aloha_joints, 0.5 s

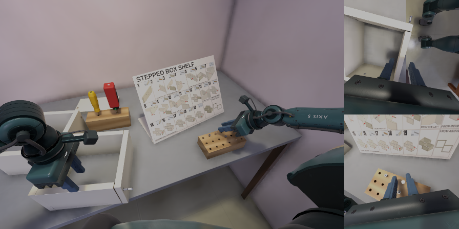R joints 52 85 -85 99 -64 17 -44, 463 -408 81, 61 36 -71, 51 -86 0, 23. L joints 72 41 -76 118 -101 96 -31, 384 125 175, 0 -4 -100, -96 28 -1, 40. Torso joints 402. Base. Head -22 42. Camera 107 -31 577, 69 -28 -67, -37 -93 0
[1.249, 0.708, -1.321, 2.061, -1.762, 1.673, -0.549, 0.36, 0.902, 1.484, -1.480, 1.730, -1.117, 0.294, -0.769, 0.21, 0.402, 0.000, 0.000, 0.000, -0.382, 0.733]

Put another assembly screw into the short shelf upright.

[1.249, 0.708, -1.321, 2.060, -1.762, 1.674, -0.549, 0.36, 0.858, 1.451, -1.479, 1.691, -1.044, 0.260, -0.859, 0.21, 0.402, 0.000, 0.000, 0.000, -0.382, 0.733]
